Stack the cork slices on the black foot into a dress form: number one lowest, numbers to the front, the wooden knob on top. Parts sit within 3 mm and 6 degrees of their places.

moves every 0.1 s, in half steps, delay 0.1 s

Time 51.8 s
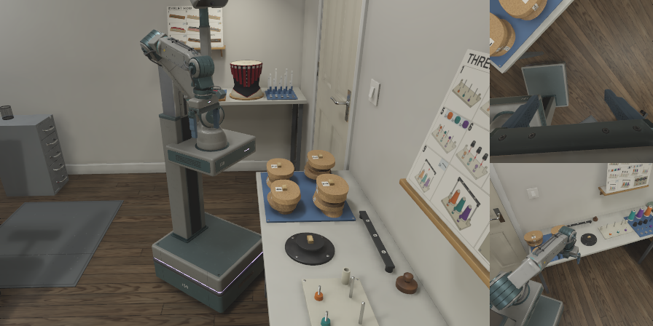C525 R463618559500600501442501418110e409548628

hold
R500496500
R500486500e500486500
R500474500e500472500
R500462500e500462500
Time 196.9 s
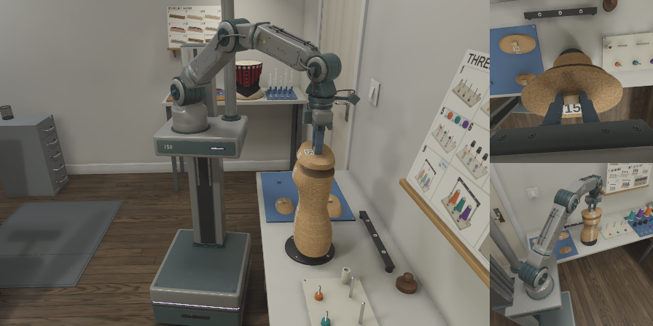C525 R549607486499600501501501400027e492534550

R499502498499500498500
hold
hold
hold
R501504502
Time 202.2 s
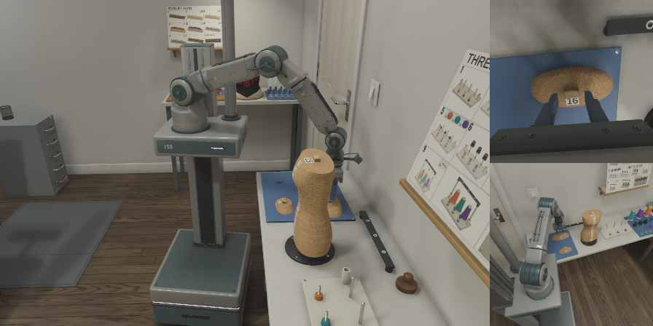C525 R579678548500600500501500400044e522557571

R498518501
R500522500
R500520500
R500514500
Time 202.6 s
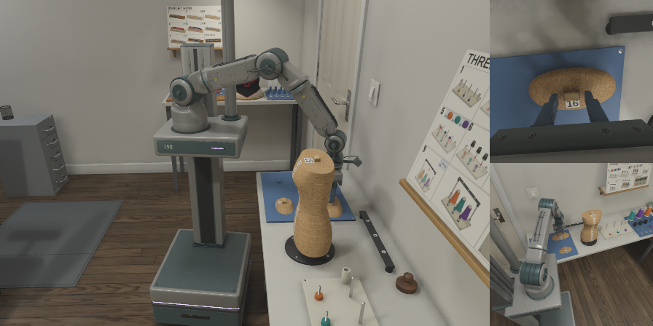C525 R579682549500600500501500400044e523560570

R500506500
hold
R499500498500500500495
hold
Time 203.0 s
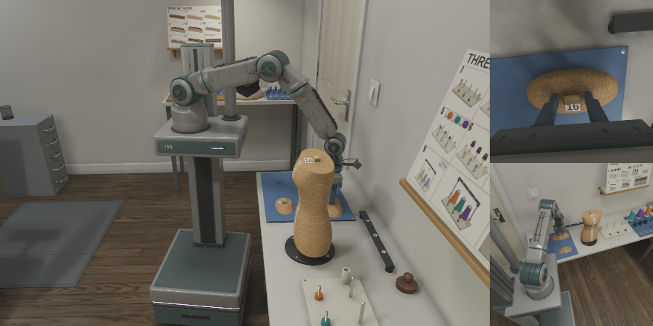C525 R579684548500600500501500400044e523561570

hold
hold
R499500503500500500480
hold
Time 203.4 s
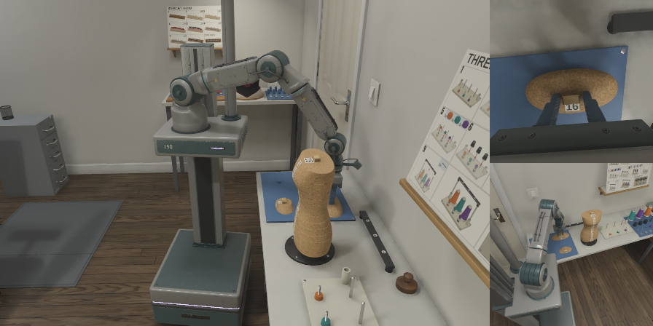C525 R579684548500600500501500400027e523561570

R500500500
hold
R500498500e502498508
R500488500500500500490
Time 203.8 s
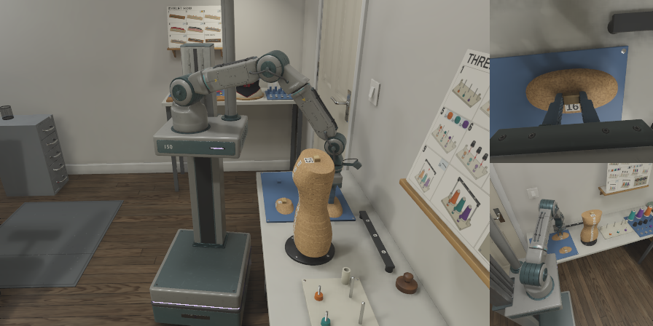C525 R579684548500600500501500400027e524561571

R500472500
R499444498
R499422498
R498404496
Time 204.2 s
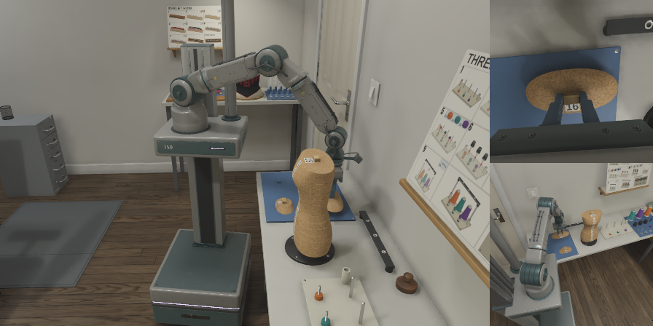C525 R579673548500600500501500400027e521553572

R496396495
R496392491
R495392489
R494394487
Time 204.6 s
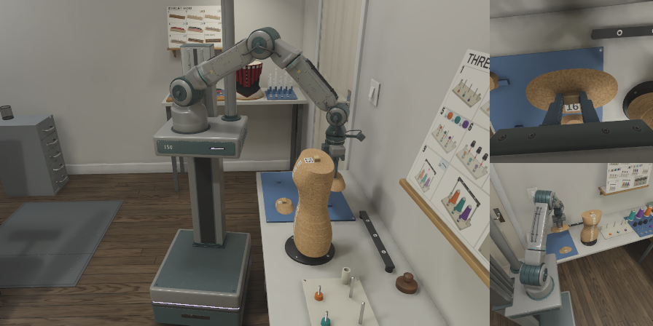C525 R578650547500600500501500400027e514538574

R493394485
R492394482
R490396478
R488398475
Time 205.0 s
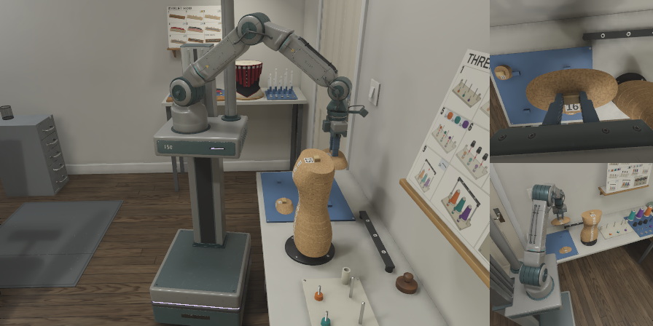C525 R576627543500600500501500400027e505528575

R485398467e469466505
R482404460
R478408453
R471420438
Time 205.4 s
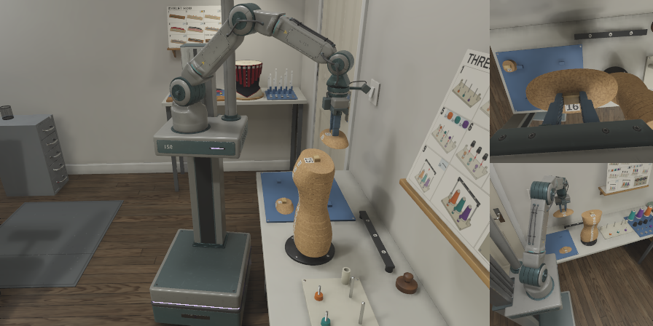C525 R572606535500600500501500400027e499521575

R466430427
R461450417
R458466409
R456482406
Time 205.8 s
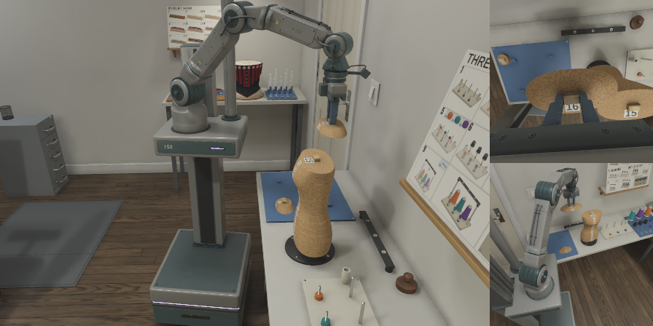C525 R564595517500600500501500400027e494521568

R455494404
R454506405
R455516406
R459526416
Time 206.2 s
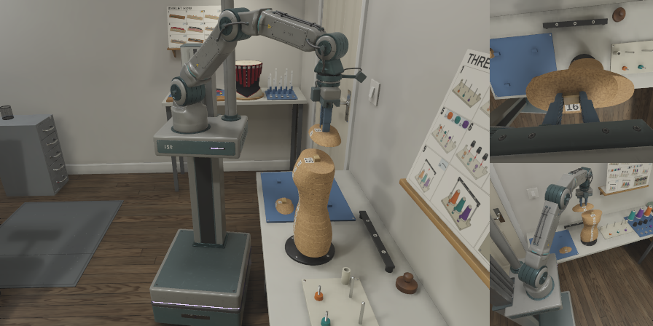C525 R554595497500600500501500400027e492527557

R466532427
R478532453
R489526476
R496514495
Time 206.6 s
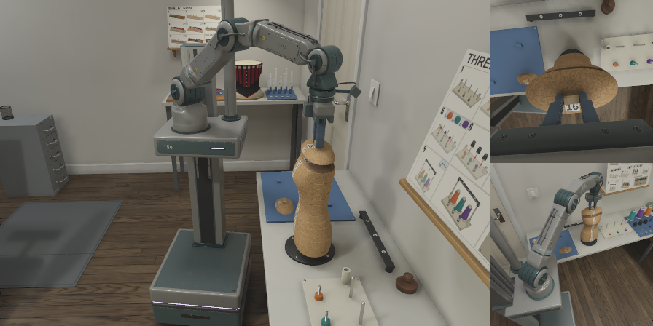C525 R549602486500600500501500400027e491533550

hold
R500498500
hold
hold
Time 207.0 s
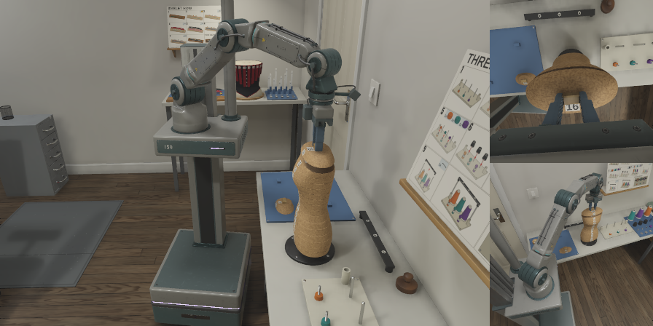C525 R549603486500600500501500400027e491533550

hold
R498504501
R500508500
R500510500
R500510500
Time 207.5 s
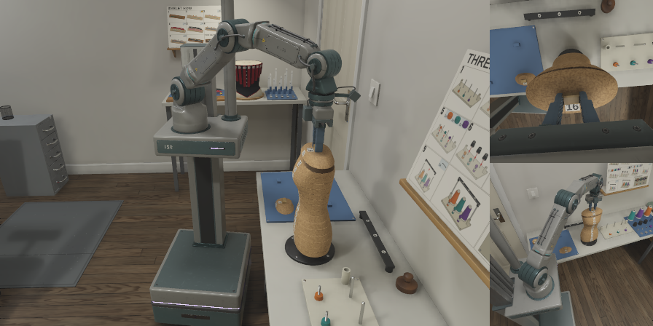C525 R549604486500600500501500400027e491534550

R498510501
R498510501
R500508500
R500506500
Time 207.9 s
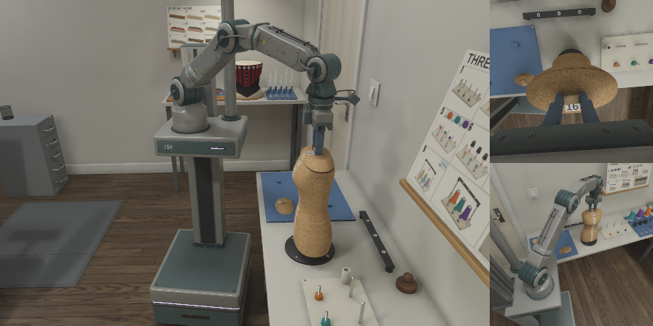C525 R549606486500600500501500400027e491534550

hold
hold
R500500500500500500517
hold
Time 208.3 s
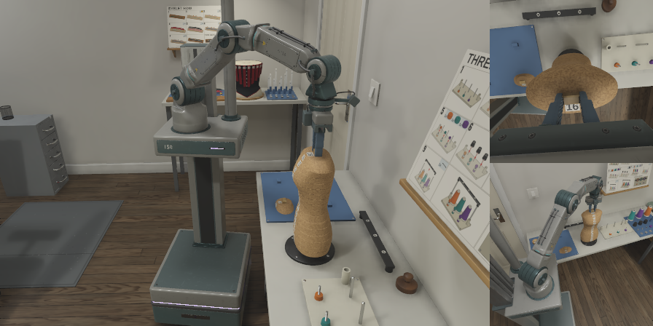C525 R549607486500600500501500400035e491534550

hold
R498500501
R498498501
R500486500
R500472500
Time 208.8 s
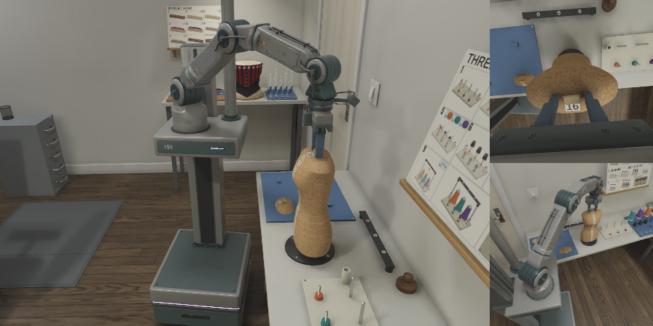C525 R549606486500600500501500400044e491534550

R497456508
R495450522
R489460552e485446544
R482480579
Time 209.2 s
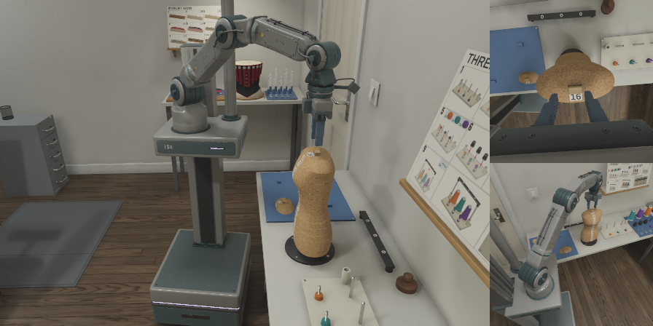C525 R548597491500600500501500400044e489527555

R477496599
R474508605
R474520607
R475530604
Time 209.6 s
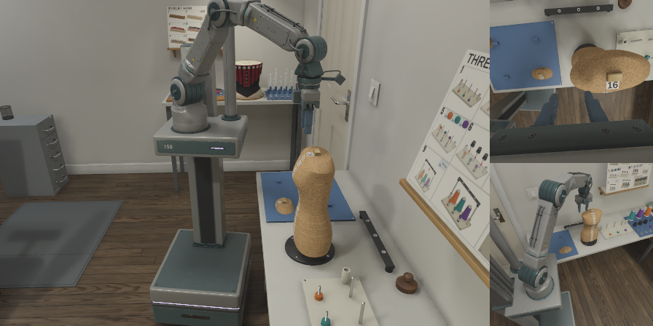C525 R543598513500600500501500400044e482512569

R478546596
R479562587
R481578577
R485588567
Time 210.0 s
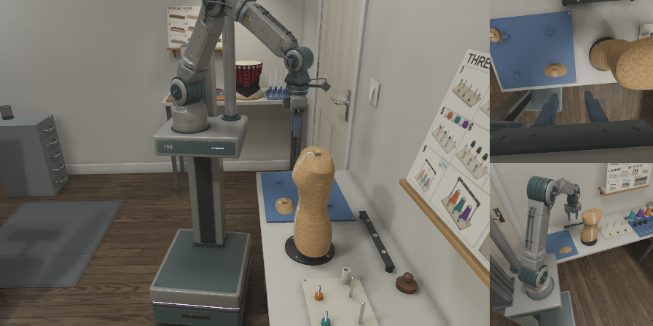C525 R538611532500600500501500400044e479507577

R488594556
R489600547
R489604538e541528490
R492606530
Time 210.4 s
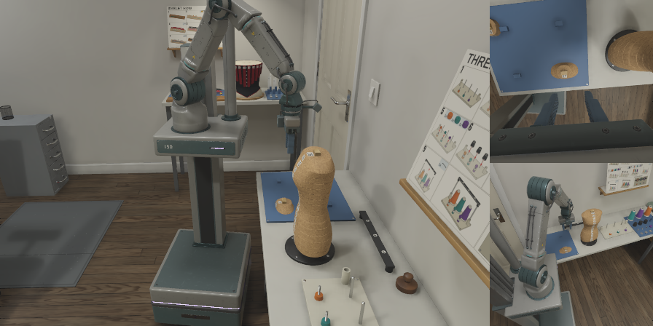C525 R536633542500600500501500400044e485511576

R494608525
R494610520
R496610515
R497608512
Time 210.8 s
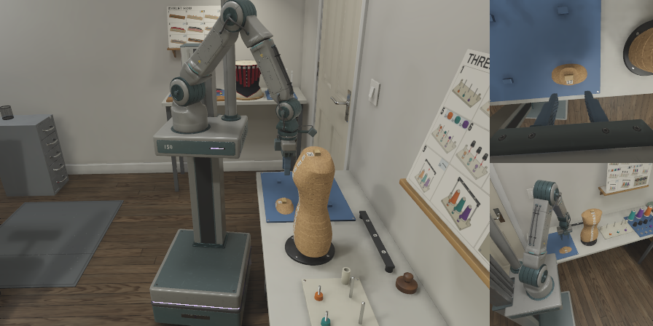C525 R535657547500600500501500400044e497523570

R497602508
R497592503
R499568503
R500540500
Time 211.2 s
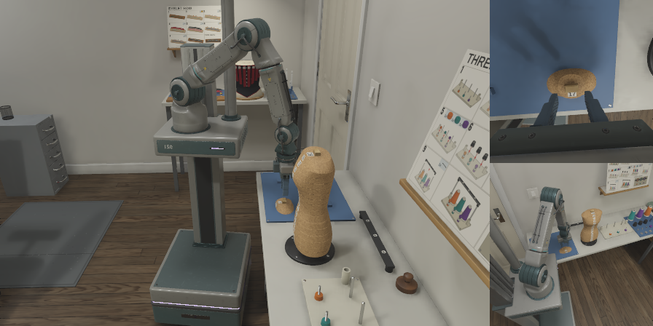C525 R535676548499600500501500400044e507536564

R500516500
hold
R500500500
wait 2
R500504500
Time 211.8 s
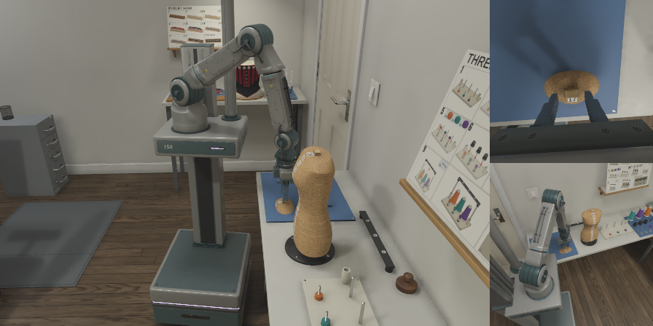C525 R535679548500600500501500400044e508538564

R500510500
R500518500
R500522500
R500520500
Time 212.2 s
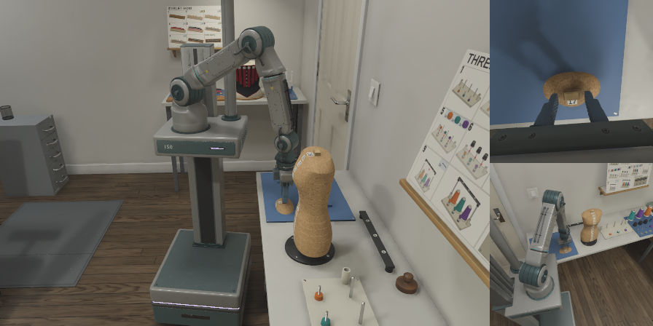C525 R535682548500600500501500400044e509541563

R500514500
hold
R498502501
R500500500500500500495
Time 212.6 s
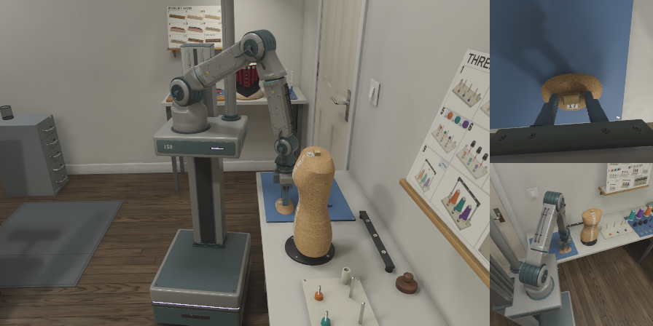C525 R535684548500600500501500400044e510543562

hold
hold
R498500501500500500480
hold
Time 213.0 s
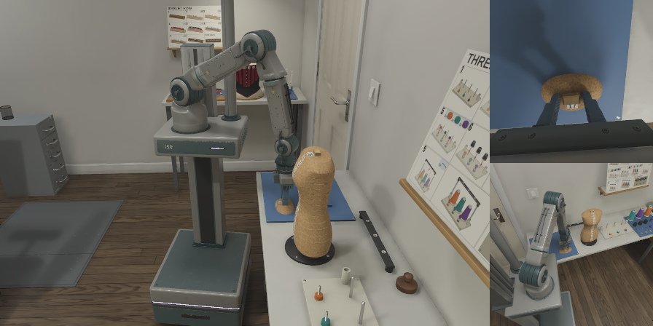C525 R535684548500600500501500400027e510543562

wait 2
R500498500
R500486500
R500470500
R500444500
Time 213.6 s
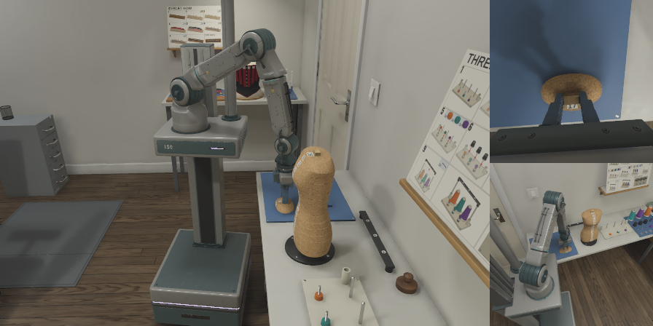C525 R535681548500600500501500400027e509540563

R500418500
R499400498
R499392498e449424537
R499390498
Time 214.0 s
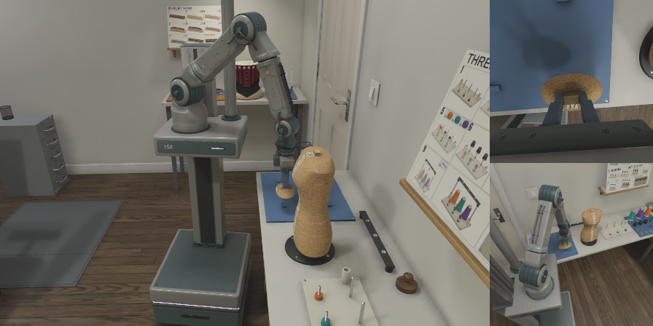C525 R535661548500600500501500400027e499525569

R500390500
R501390497
R501390497
R501390497
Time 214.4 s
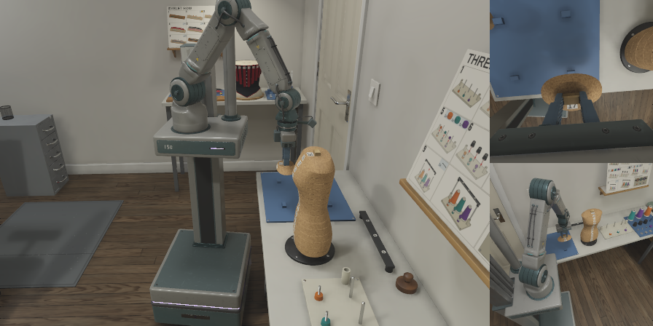C525 R535637547500600500501500400027e486512577

R501390493
R503392483
R508396474
R511400462
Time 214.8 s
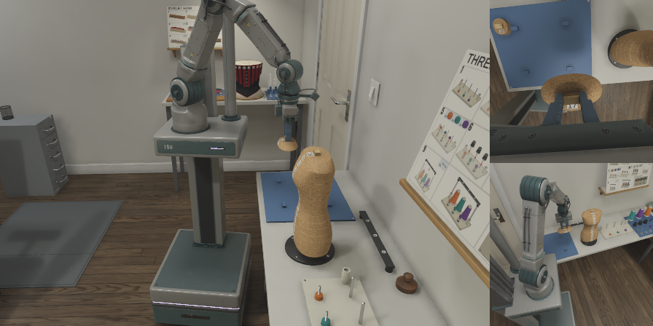C525 R535614544500600500501500400027e476504583

R511406448
R514414434
R518424424e511510482
R521442413
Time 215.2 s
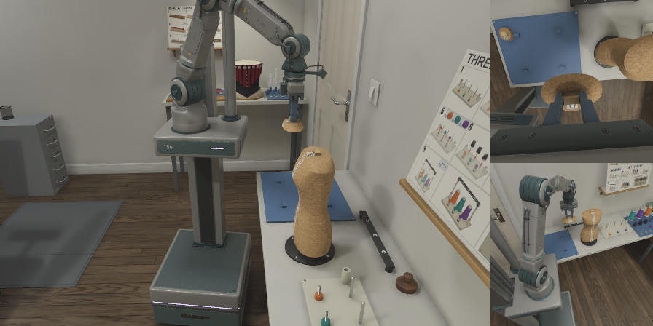C525 R538594531500600500501500400027e474504581

R523458406
R523478397
R524494394
R526508393
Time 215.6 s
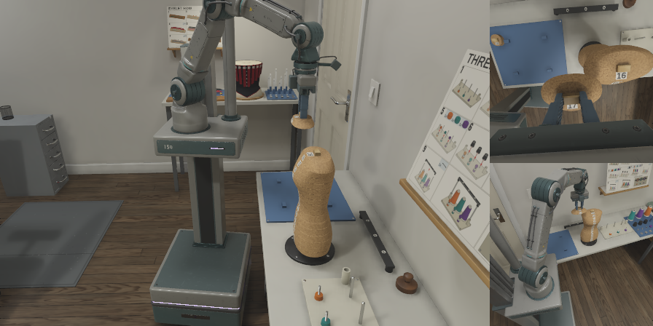C525 R544588510499600501501501400027e482513569

R524518394
R522530404
R518536419
R513534448
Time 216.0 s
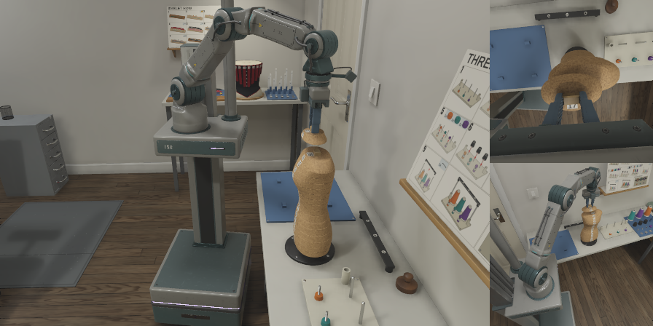C525 R548594489499600501501501400027e490529553

R506526475
R503514492
hold
R500500500
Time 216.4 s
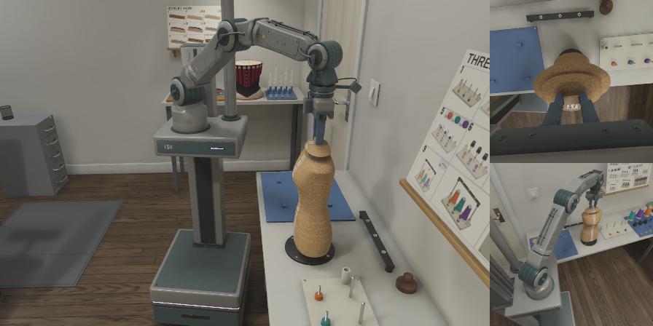C525 R549598486500600500501500400027e491533551

hold
hold
hold
R500502500
R500506500
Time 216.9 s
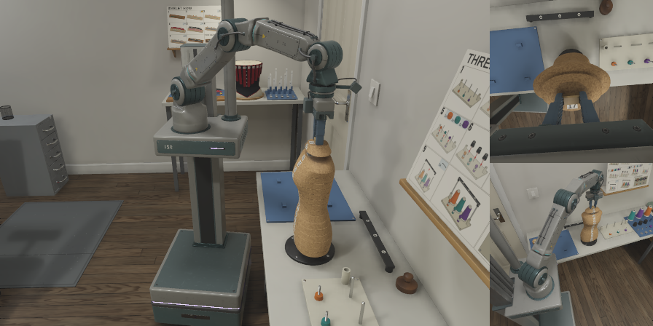C525 R549598486500600500501500400027e491533551

R500510500
R500512500
R500510500
R498510501
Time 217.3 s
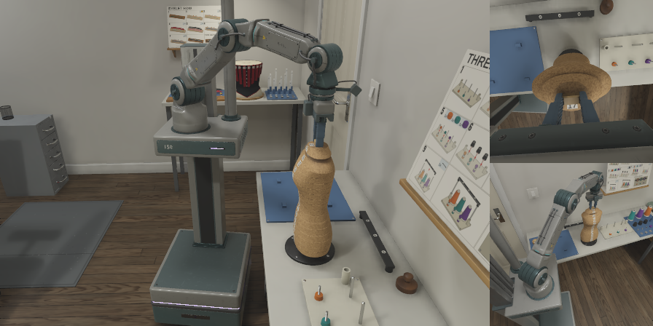C525 R550600486500600500501500400027e492533550

R498510501
R500508500
R500504500
hold
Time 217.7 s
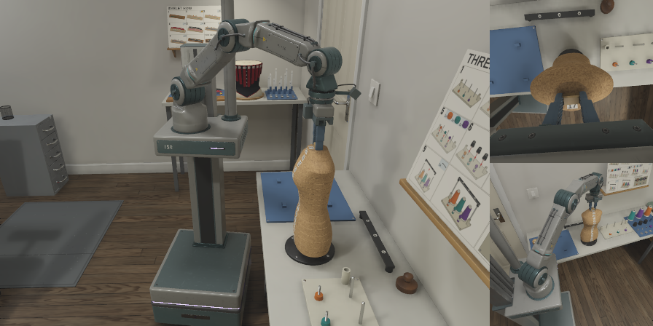C525 R550602486500600500501500400027e492533550

hold
R500502500500500500517
hold
hold
hold
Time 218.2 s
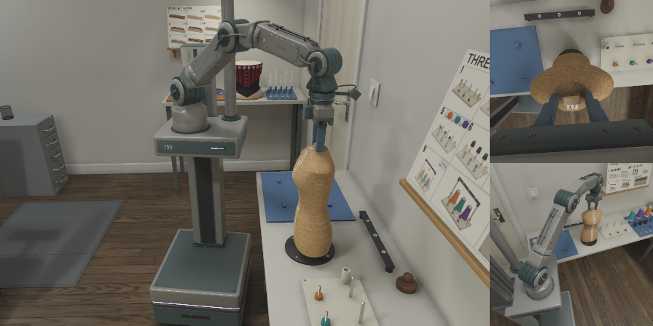C525 R550602486500600500501500400044e492533550

R498492501
R500480500
R500466504
R501458513
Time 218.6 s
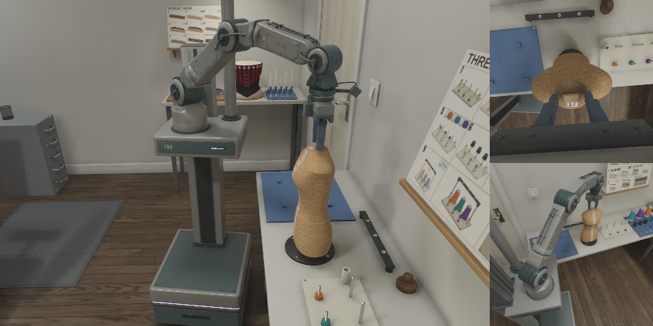C525 R550598486500600500501500400044e491533551

R510460535
R517474565
R521488587
R524500599e498450563
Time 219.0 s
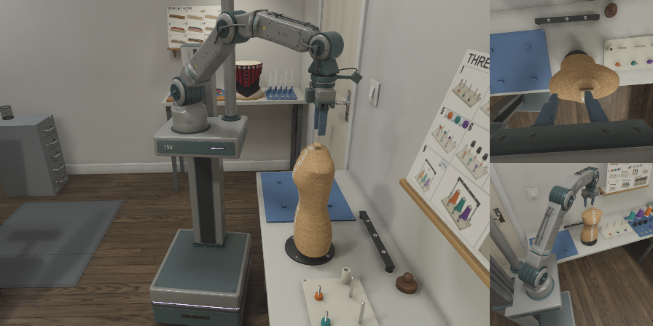C525 R553593498500600500501500400044e490524559

R526508603e500456562
R526516603e497464556
R523522602e498472552
R525526601
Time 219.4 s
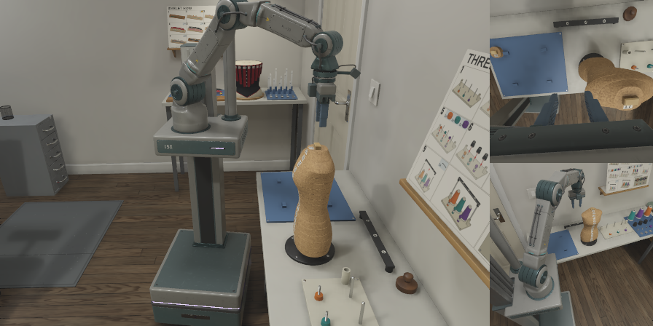C525 R558596520500600500501500400044e490516571

R525530601
R524536599
R522542596
R523548593
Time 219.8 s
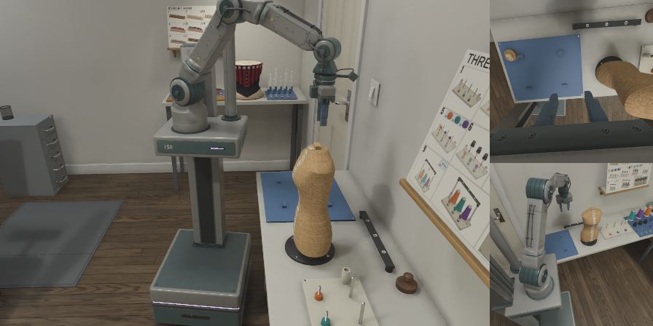C525 R563604542500600500501500400044e491513580

R522552591
R521556589
R521560587
R520562586
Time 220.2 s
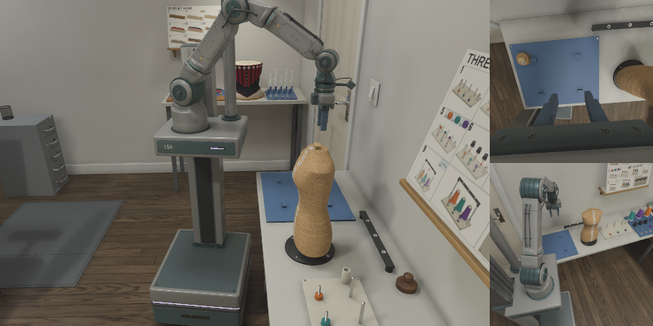C525 R568616561500600500501500400044e496515586

R520566581
R519568579
R518570578e539526533
R517574576e543530535
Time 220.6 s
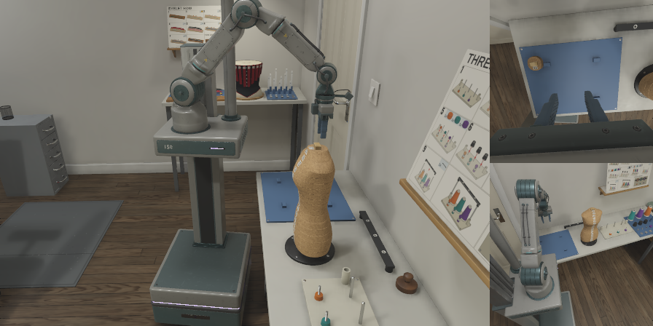C525 R572631578500600500501500400044e504519592

R517576574
R518578571
R516580568
R517584565
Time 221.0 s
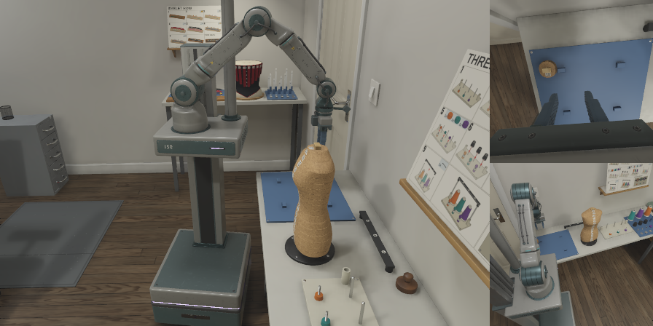C525 R576648594499600500501500400044e514528599

R515586561
R513590556
R511588548
R507584539
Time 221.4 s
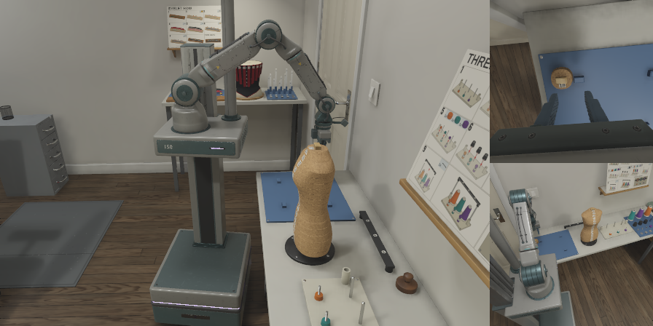C525 R579667606499600500501500400044e523541605

R505570526
R501548513
R502526504
hold
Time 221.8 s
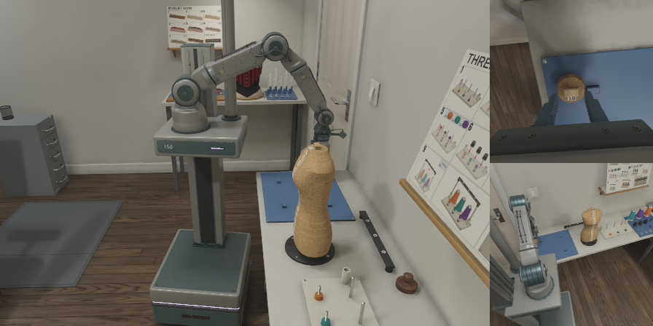C525 R580678610500600500501500400044e528549607

hold
hold
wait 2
R498504501
R498510501
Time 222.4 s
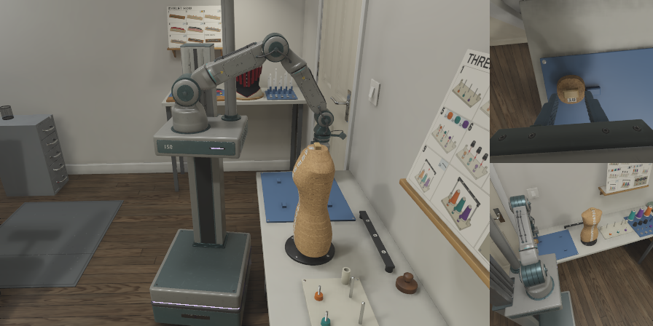C525 R580679609500600500501500400044e528550607

R500518500
R500524500
R500520500
R501514502
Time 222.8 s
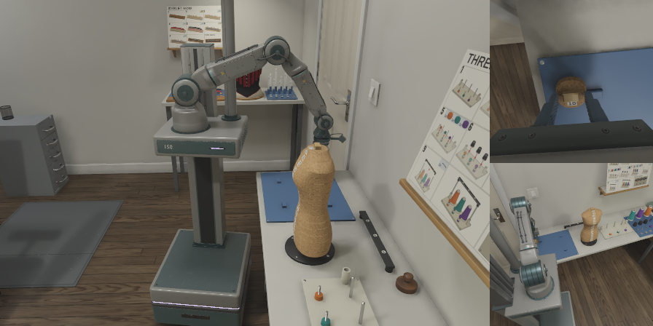C525 R580683610500600500501500400044e529553607

hold
hold
hold
R499500498500498500495
hold
